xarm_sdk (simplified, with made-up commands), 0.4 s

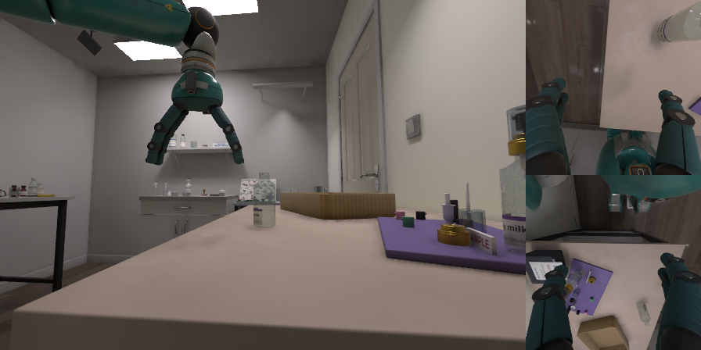R 277 -126 1101, 0 0 -100, 0 100 0, 126, tips 0 -75 146, 12 74 147, -12 74 147. L 549 128 989, 0 0 -100, 0 -100 0, 126, tips 0 75 145, 12 -74 147, -12 -74 147. Base. Head 1 -4. Camera 176 2 928, 100 2 7, 2 -100 0
right.set_servo_cartesian([277.3, -126.1, 1101.0, 179.9, 0.0, 180.0])
right.set_gripper_position(850)
right.move_thumb(0.0, -74.9, 145.6)
right.move_index(11.5, 73.6, 146.7)
right.move_middle(-11.5, 73.6, 146.7)
left.set_servo_cartesian([549.2, 128.1, 989.2, 180.0, 0.0, 0.1])
left.set_gripper_position(850)
left.move_thumb(0.0, 75.1, 145.4)
left.move_index(11.5, -74.0, 146.6)
left.move_middle(-11.5, -74.0, 146.6)
base.move(0.0, 0.0, 0.0)
head.move(1.3, -4.2)

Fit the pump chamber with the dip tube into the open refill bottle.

right.set_servo_cartesian([276.9, -126.1, 1101.1, 179.9, 0.0, 180.0])
left.set_servo_cartesian([548.9, 128.2, 989.4, 180.0, 0.0, 0.1])
base.move(10.5, 15.6, -0.4)
